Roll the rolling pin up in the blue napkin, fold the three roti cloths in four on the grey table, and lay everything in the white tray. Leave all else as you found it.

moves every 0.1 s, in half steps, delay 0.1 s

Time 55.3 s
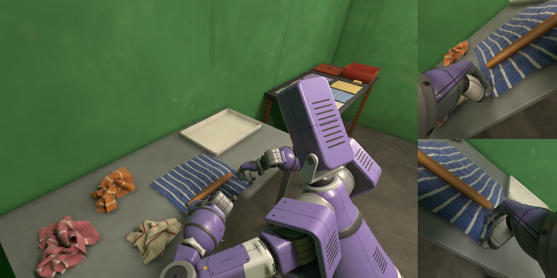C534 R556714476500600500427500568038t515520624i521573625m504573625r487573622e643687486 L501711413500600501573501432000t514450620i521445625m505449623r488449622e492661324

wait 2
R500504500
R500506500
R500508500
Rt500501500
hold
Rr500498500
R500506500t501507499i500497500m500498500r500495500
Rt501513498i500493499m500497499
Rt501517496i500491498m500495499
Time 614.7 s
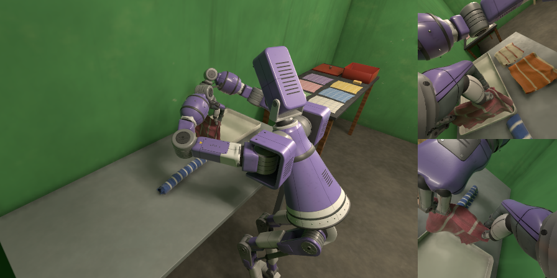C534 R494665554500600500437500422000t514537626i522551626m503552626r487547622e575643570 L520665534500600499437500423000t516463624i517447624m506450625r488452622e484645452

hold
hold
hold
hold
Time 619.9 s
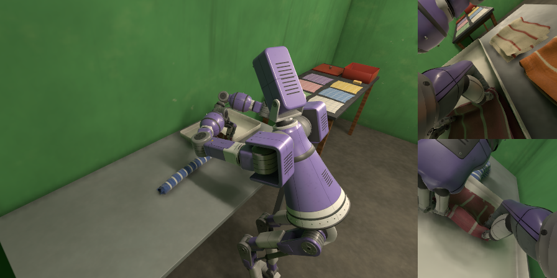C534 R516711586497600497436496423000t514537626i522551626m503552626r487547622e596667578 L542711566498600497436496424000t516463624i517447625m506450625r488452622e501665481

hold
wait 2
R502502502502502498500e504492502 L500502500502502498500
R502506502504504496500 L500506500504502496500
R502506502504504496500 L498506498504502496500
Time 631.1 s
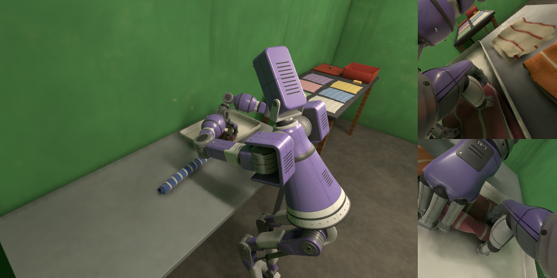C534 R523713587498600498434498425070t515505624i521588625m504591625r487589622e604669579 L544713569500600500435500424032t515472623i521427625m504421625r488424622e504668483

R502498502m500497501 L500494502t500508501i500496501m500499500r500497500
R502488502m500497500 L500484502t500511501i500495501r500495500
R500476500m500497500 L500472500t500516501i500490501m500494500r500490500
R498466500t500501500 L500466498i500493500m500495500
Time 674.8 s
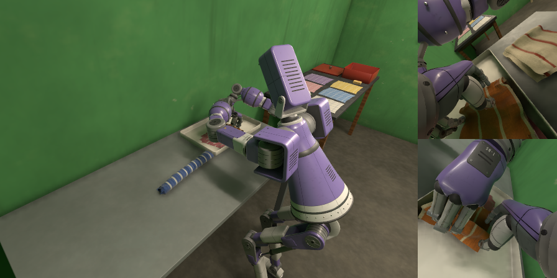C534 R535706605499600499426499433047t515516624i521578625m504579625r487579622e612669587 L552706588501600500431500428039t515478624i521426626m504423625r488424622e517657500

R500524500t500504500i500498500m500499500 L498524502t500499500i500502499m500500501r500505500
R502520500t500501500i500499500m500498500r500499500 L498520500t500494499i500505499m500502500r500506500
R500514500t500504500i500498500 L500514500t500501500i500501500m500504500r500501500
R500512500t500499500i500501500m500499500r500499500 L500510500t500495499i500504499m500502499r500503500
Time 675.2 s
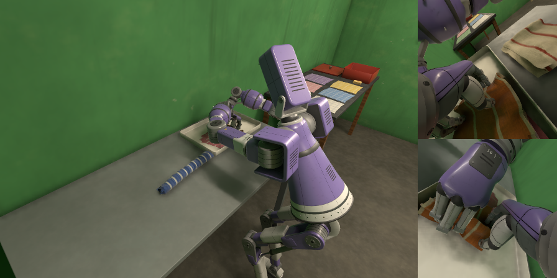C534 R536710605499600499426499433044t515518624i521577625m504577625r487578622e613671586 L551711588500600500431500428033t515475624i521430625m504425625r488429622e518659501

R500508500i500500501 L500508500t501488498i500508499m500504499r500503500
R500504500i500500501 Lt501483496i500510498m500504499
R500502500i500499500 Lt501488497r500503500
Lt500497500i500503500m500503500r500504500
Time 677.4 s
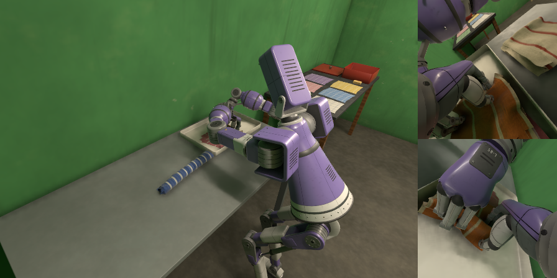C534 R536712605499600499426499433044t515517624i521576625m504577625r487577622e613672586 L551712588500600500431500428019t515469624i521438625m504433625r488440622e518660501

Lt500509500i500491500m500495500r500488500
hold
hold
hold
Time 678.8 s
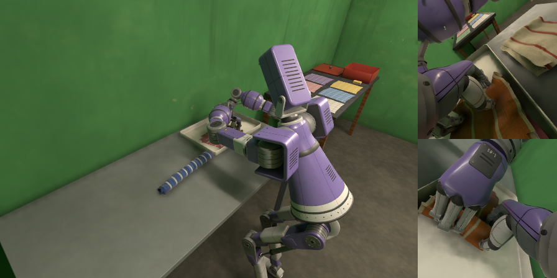C534 R536712605499600500426499433044t515517624i521576625m504577625r487577622e613672586 L551712588500600500431500428036t515479624i521428625m504428625r488427622e518660500

R500506500 L500506500t500500501
R500506500 L500508500
L500508500
hold
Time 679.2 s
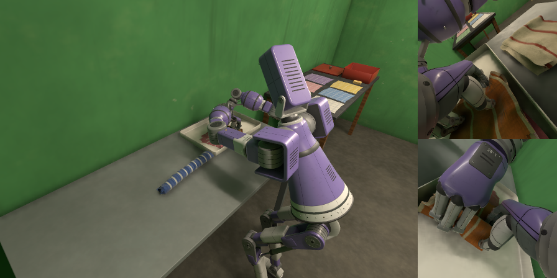C534 R535713605499600500426499433044t515517624i521576625m504577625r487577622e612672586 L551713588500600500431500428036t515479624i521428625m504428625r488427622e519661501

R500506500
hold
Ri500501500 Lt501500500
hold
Rt500500501
R500506502t500497501i500503500m500502500r500502500 Lt501503500i500497500m500497500r500497500
R502506504 L502506502
R504506504t500494500i500505500m500504500r500504500 L502506504t501506500i500496500m500496500r500496500
R506506504t500494500i500503500 L504506506t501506500i500497500m500497500r500497500
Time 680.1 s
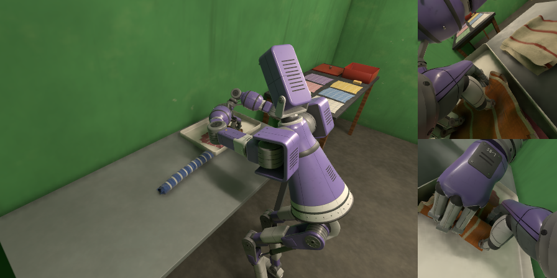C534 R535713605499600500426499433046t515517625i521578625m504578625r487578622e612672586 L551713588500600500431500428039t515480624i521426625m504426625r488425622e519661501

R506504504t500493500i500503500m500503500r500503500 Lt501507500i500497500m500496500r500496500
R506504504t500493500i500503500m500503500r500503500 L504504504t501508500i500496500m500496500r500496500
R506504506t500493500i500504500m500504500r500504500 L504504504t501508500i500496500m500496500r500496500
R506506506t500492499m500504500r500504500 L504506506t501509500i500496500m500495500r500496500
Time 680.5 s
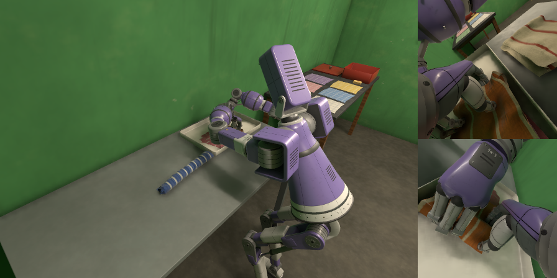C534 R536713606499600500426499433056t515511625i521582625m504582625r487582622e613672586 L552713589500600500431500428049t515485624i521422625m504422625r488421622e520661502

Rt501492499i500504500m500504500r500504500 L504506504t501507500i500497500r500496500
R504504504t501493499i500503500m500503500r500504500 L504506504t501508500i500496500m500496500r500496500
R506504504t501492500i500505500m500505500r500505500 L504506504t501507500i500496500m500497500r500496500
R506504506i500505500 L504504504t501507500i500495500m500496500r500495500
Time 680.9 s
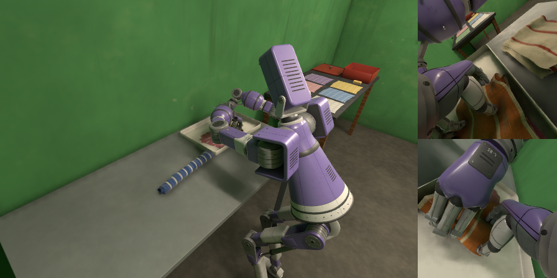C534 R537713607499600500426499433068t515503624i521587625m504586625r487587622e613672586 L553713590500600500431500428061t515493624i521417625m504417625r488416622e521661503

R504504504t500497500i500506500m500506500r500504500 L504504504t501506500i500496500m500496500
R504504504t500502500i500505500m500505500 L502506504t501506500i500495500m500495500r500496500
Rm500504500 L502506504
R502504502i501502500 Lt500502500
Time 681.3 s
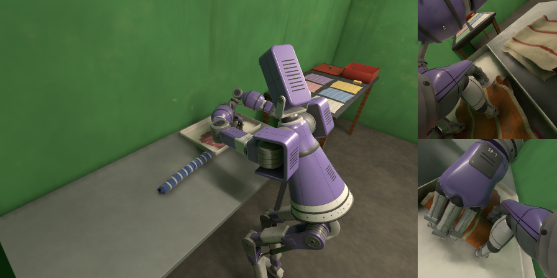C534 R538713608499600499426499433079t515499624i521593625m504592625r487592622e614672586 L554713591500600500431500428073t516500624i521412625m504412625r488411622e522661503

hold
Lt500499501
Rt500501501 Lt500498501
Ri500499500m500500501 L500504500t500497501
R500500500 L500502500t500496500
R500494500i500501500 L498496500t500495500
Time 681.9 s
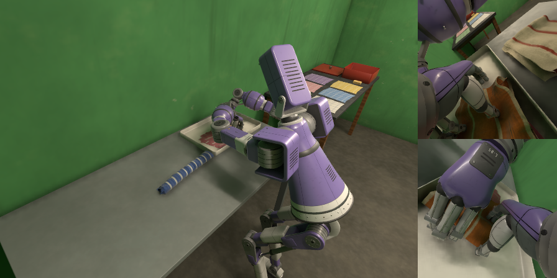C534 R539713608499600499426499433078t515501625i521595625m504594625r487592622e614672586 L554713591500600500431500428077t516501625i521410625m504410625r487410622e523661504

R500486500t500506500i500497500m500498500r500496500 L498486500
R498476500t500514500i499492501m500495500 L500476500t499496500
R498468500t500522499i499487501m500493499 L500468500t499499500
R498464500500498500500t500494500i500501500m500501500r500503500 L502462498
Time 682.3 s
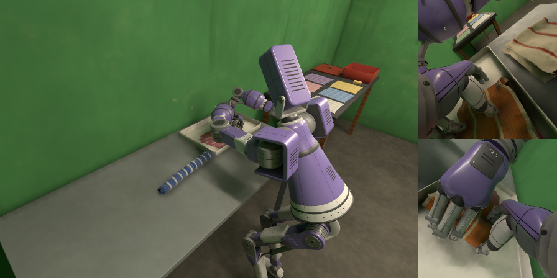C534 R538711608499600499426499433069t515507625i521591626m504592625r487590622e614671587 L554711591500600500431500428072t515496625i521410625m504410625r487410622e522659504

R496458500m500503500 L504458496500498500500t500501500
R492452500500496498500 L508450492500496500500
R488444498500492498500 L512440488500492500500e480454495
R486444495500492498500t500499499 L515438487500492500500e478442491
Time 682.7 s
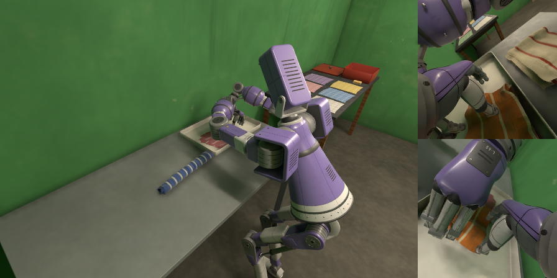C534 R538702608500600500427499432074t515503625i521591626m504592625r487592622e612667588 L555702591500600500432500427072t515496625i521410625m504410625r487410622e520655503

R488448498502492500500 L515444487500492500500e482446491
R492462498502494500500 L512460490
R496480500 L506480496
hold
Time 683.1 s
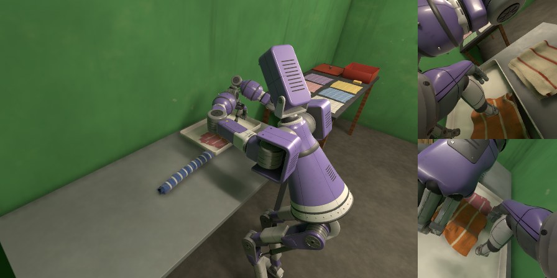C534 R535692607500600501431500428075t515502624i521592626m504592625r487592622e608662588 L558691588500600501436500423072t515496625i521410625m504410625r487410622e517645501

hold
hold
L498506496t500497500i500505500m500505500r500504500
L494514492498500500500t500493500i500508500m500508500r500507500
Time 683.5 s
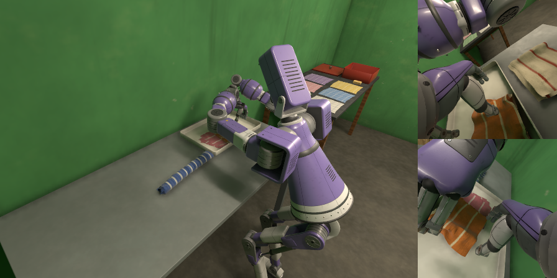C534 R535691607500600501431500428075t515502624i521592626m504592625r487592622e607661588 L558690588500600500436500424072t515496625i521410625m504410625r487410622e517645501

L492524490496500502500t500489500i500512500m500512500r500511500
L490528488t500489500i500512500m500512500r500511500
L492528488498502502500t500490500i500511500m500511500r500511500
L490526488498502502500t500491500i500505500m500505500r500505500
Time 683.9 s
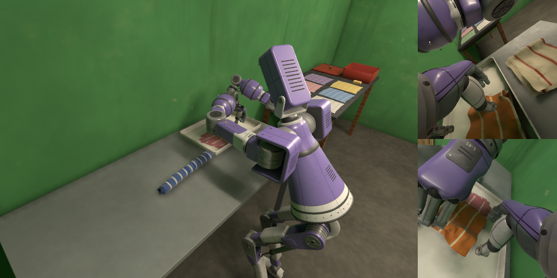C534 R535691608500600501431500428075t515502624i521592626m504592625r487592622e607661588 L557695586499600498435498424047t515485625i521423625m504424625r488422622e516647500

L494524490t500497500i500505500m500505500r500506500
L494522490498500502500t500497500
L494520492t500499500i500501500m500501500
L494520492t501490498i500504499m500502499
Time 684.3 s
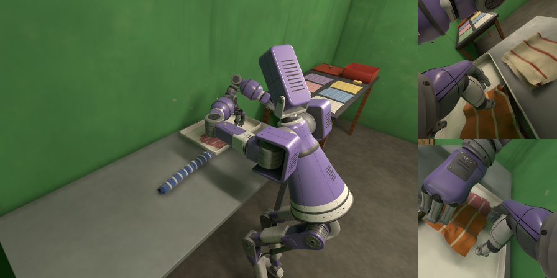C534 R535691608500600501431500428075t515502624i521592626m504592625r487592622e607661588 L555700583498600497435497424035t515479625i521430625m504430625r488429622e514650499

L496518494t500497500i500501500m500501500
L496516496t500496499i500503500m500502500
L498512498t500493499i500505500m500503500
L500508498t500501500i500499500m500500501
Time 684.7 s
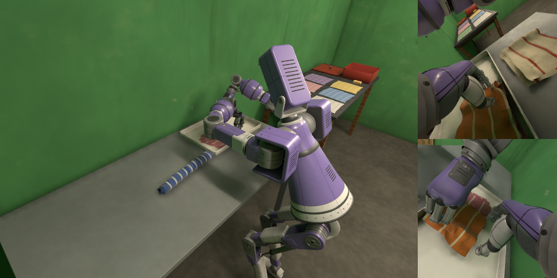C534 R535691607500600501431500428075t515502624i521592626m504592625r487592622e607661588 L554703582498600497435496424027t515474624i521432625m504431625r488430622e513652498

L500504500i500498500m500499500
L500502500
L500502500
hold
hold
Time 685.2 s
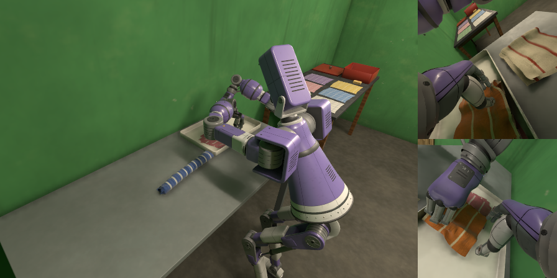C534 R535691607500600501431500428075t515502624i521592626m504592625r487592622e607661588 L554704582498600497435496424029t515475624i521431625m504431625r488430622e513652498

hold
L500504500
L502510502
L502516504
L504520504
L502520502
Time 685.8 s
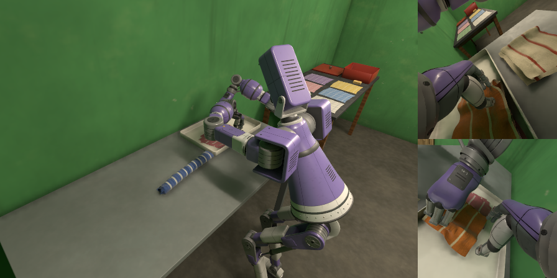C534 R535691607500600501431500428075t515502624i521592626m504592625r487592622e607661588 L555706583498600497435496424029t515475624i521431625m504431625r488430622e514653498

L500518500
L498516500e500502498
L500514500
L500510500
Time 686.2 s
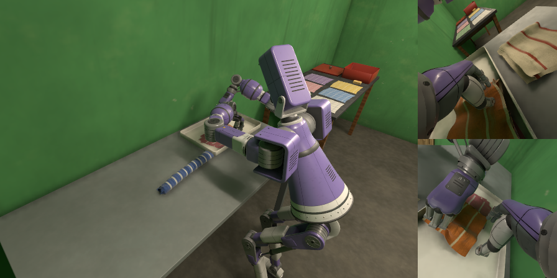C534 R535691607500600501431500428075t515502624i521592626m504592625r487592622e607661588 L555710583498600497435496424029t515475624i521431625m504431625r488430622e514655498

L500508500
hold
hold
hold
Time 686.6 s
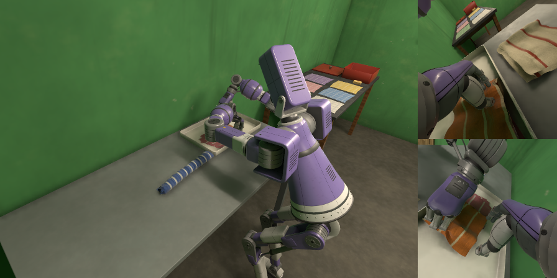C534 R535691607500600501431500428075t515502624i521592626m504592625r487592622e607661588 L555711583498600497435496424029t515475624i521431625m504431625r488430622e514656498

hold
L500504500i500499500
hold
L500504500
L500504500
hold
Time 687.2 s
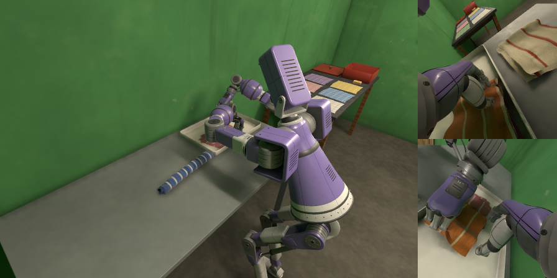C534 R535691607500600501431500428075t515502624i521592626m504592625r487592622e607661588 L555712583498600497435496424029t515475624i521431625m504431625r488430622e514656498

L500506500
L500506500t500501500
Li500499501
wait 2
L500506500t500503501i500495501m500497501r500498500
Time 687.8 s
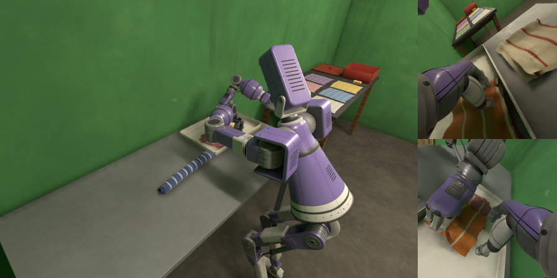C534 R535691607500600501431500428075t515502624i521592626m504592625r487592622e607661588 L555712583498600497435497424030t515476624i521432625m504431625r488430622e514656498

L502506502t500504501i500494501
L504506504t500507500i500491500m500495500r500496500
L504504506i500490501m500496500
L504504506t500503500i500491501m500495500r500497500
L506506506t500502500i500490500m500496500r500496500
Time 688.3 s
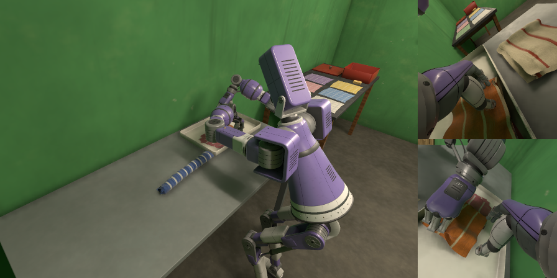C534 R535691607500600501431500428075t515502624i521592626m504592625r487592622e607661588 L555712584498600497435497424040t515482624i521427625m504426625r488426622e515657499

L506506506t500503500i500489500m500495500r500495500
L506504506i500490499
L506504504t500504500i500491500m500497500r500496500
L506506504t500504500i500493499m500497500r500496500
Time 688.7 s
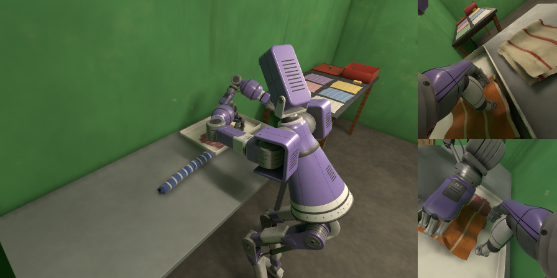C534 R535691607500600501431500428075t515502624i521592626m504592625r487592622e607661588 L556712585499600497435497424050t515484624i521418625m504421625r487421622e516657500

L506504506t500506500i500493500m500495500r500495500
L506504506i501494500r500496500
L506504506t500505500i501494500m500495500r500495500
L506506506t500504500i501495500m500496500
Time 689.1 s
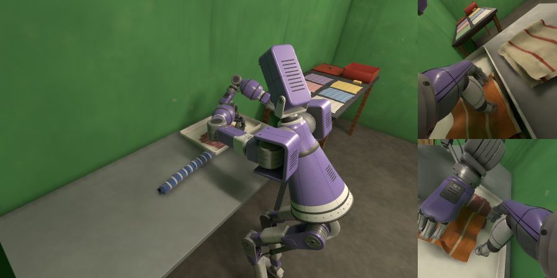C534 R535691607500600501431500428075t515502624i521592626m504592625r487592622e607661588 L558712586498600497435497424061t515490624i521411625m504416625r487416622e518657501

hold
Li500498500m500498500
Li500501500
hold
Li500502500
L500502500i500503501
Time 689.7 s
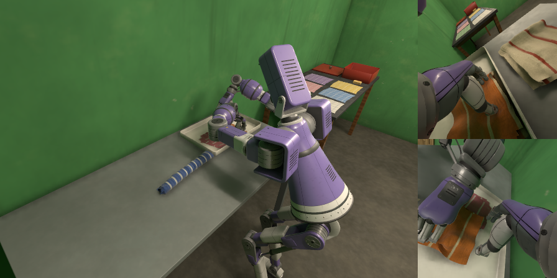C534 R535691607500600501431500428075t515502624i521592626m504592625r487592622e607661588 L558712587499600498435497424068t515494624i521408625m504412625r487413622e519657502

L500500500i500504501
L500492500
L500484500t500499500i500501500r500501500
L500472500t500494500i500502500m500502500r500504500
L500466500t501490500i500504500m500503500
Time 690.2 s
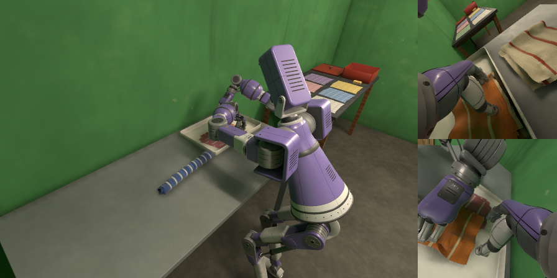C534 R535691608500600501431500428075t515502624i521592626m504592625r487592622e607661588 L558711587498600497435497424067t515493624i521412626m504412625r487413622e519656502

L500458500t500502500i500501500m500501500r500498500
L498452496502500498500t500505500m500499500
L498440494
L498436492502498498500e486462493
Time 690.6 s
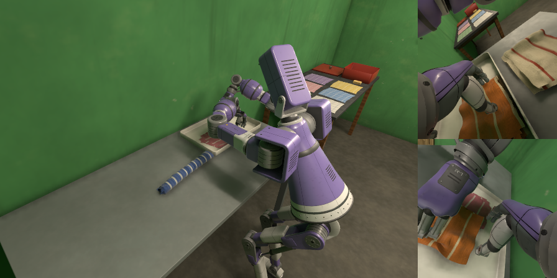C534 R535691608500600501431500428075t515502624i521592626m504592625r487592622e607661588 L558702587498600498435497424063t515491625i521413626m504413625r487413622e517652501

L500434494
L500442494502498500500
L500462494
hold
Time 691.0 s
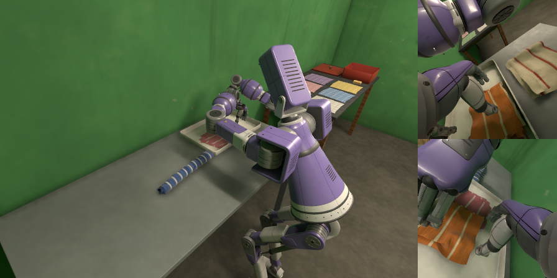C534 R535691607500600501431500428075t515502624i521592626m504592625r487592622e607661588 L558690585499600499436499423066t515493625i521413626m504413625r487412622e515645500

L500496500500500498500
hold
hold
B498499500
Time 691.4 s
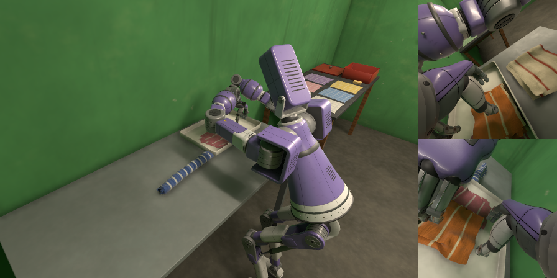C534 R535691608500600501431500428075t515502624i521592626m504592625r487592622e607661588 L558687585500600499436499423066t515493625i521413626m504413625r487412622e514644499

B495495500
B490489500
B485483500
B479478500
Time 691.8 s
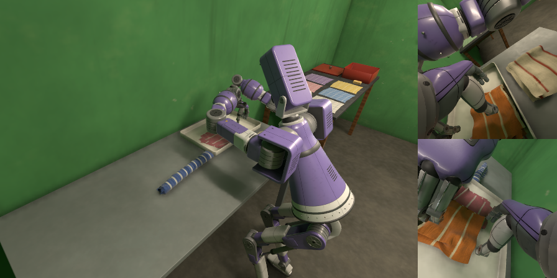C534 R537691608500600501431501428075t515502624i521592626m504592625r487592622e610661588 L560687585500600500436500423066t515493625i521413626m504413625r487412622e517644500

B475473500
B470469500
B468466500
B466464500
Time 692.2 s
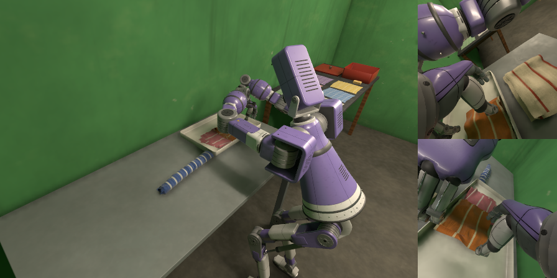C534 R552691609500600501431501428075t515502624i521592626m504592625r487592622e624661590 L575688587500600500436500423066t515493625i521413626m504413625r487412622e531644501

B465462501
L500500500 B464462501
B464462500
B465464500
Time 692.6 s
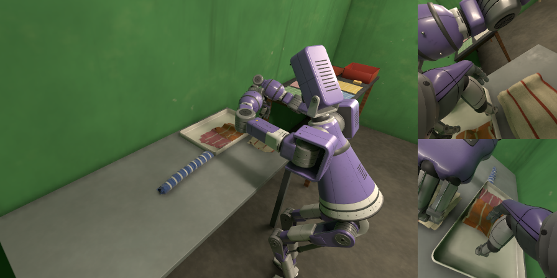C534 R573691612500600501431500428075t515502624i521592626m504592625r487592622e645661592 L596688589500600499436499423066t515493625i521413626m504413625r487412622e552644504

B468466500
B470468500
B474472500
B478476500
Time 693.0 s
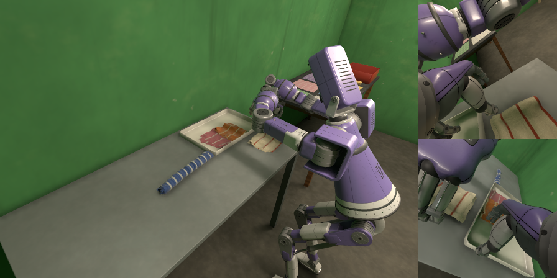C534 R592691614500600501431500428075t515502624i521592626m504592625r487592622e664661595 L615687591500600500436499423066t515493625i521413626m504413625r487412622e572644506

B483482500
B488487500
B493493500
hold
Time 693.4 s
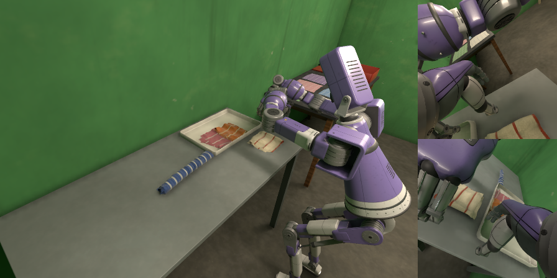C534 R604691615500600501431500428075t515502624i521592626m504592625r487592622e675661596 L626687593499600499436499423066t515493625i521413626m504413625r487412622e583644507

hold
hold
hold
hold
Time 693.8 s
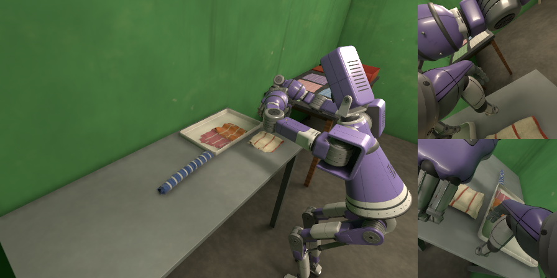C534 R604691615500600501431500428075t515502624i521592626m504592625r487592622e676661596 L627687593500600500436499423066t515493625i521413626m504413625r487412622e583644507

R491504478500498500500t500502500i500499500m500498500r500498500 L493506480r500501500
R480508453500496500500t500506501m500499500r500495500 L482512459t500495500i500503500m500502500r500502500
R471514429500494500500t500517500i500493500m500495500 L468520439t500498500i500502500
R467516421500494500500t500505500i500497500 L467524429t500495500i500503500r500503500
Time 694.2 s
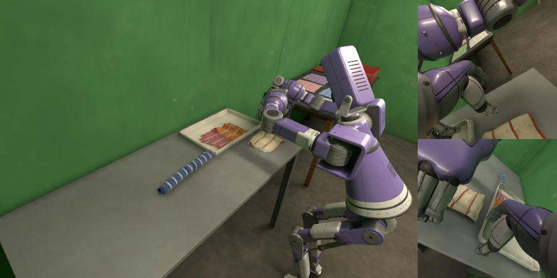C534 R602692611500600501432501427072t515504624i521591626m504591625r487590622e676663596 L626689589500600500436499423065t515493625i521413626m504413625r487413622e580645504

R467520421498494500500i500497500m500495500r500497500 L469528429t501486499i500508500m500505500e448512436
R471520429t500501500i500499500m500499500r500496500 L470530437t500498500i500501500m500501500e458510442
R476524439498496500500t500512499i500494500m500497500 L476532447t500503500i500499500m500501500
R482524451t499500500i500497500m500497500 L482532459i500497500
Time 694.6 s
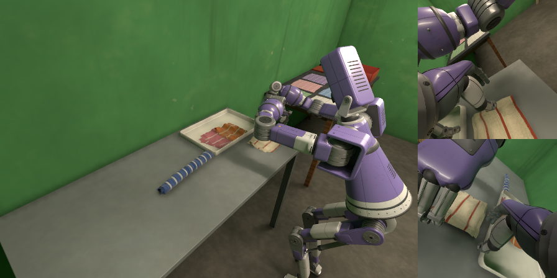C534 R597695597500600500435500424062t515510624i521587626m504586625r487586622e675669593 L620693577500600500436500423051t516483624i521419626m504416625r487415622e570648492

R486528461t500504500i500496500m500496500 L487532469
R489528472t500493500i500500499m500499500 L489534478500500500500
R493530478 L493536482
R495532484i500501500 L494536488
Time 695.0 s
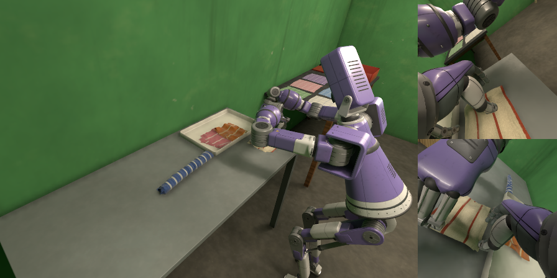C534 R593701587500600500436500424052t515515624i521582625m504583625r487584622e674673592 L616701568500600500436500423058t515489624i521416626m504416625r487416622e566651485

R496530490 L498530492
R498526496 L500526498
R500520500 L500522500
R500518500 L500520500
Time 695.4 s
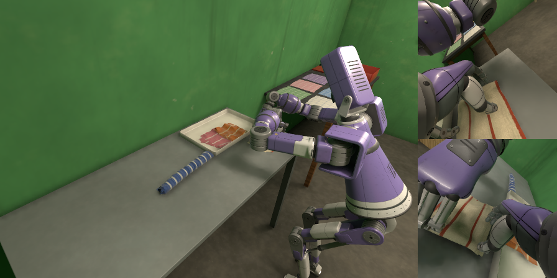C534 R592707585500600500436500423058t515511624i521583625m504584625r487584622e674676590 L616707566500600500436500423058t515489624i521416626m504416625r487416622e566655483

R500514500 L498514500
R500510500 L498508500
L500504500
hold
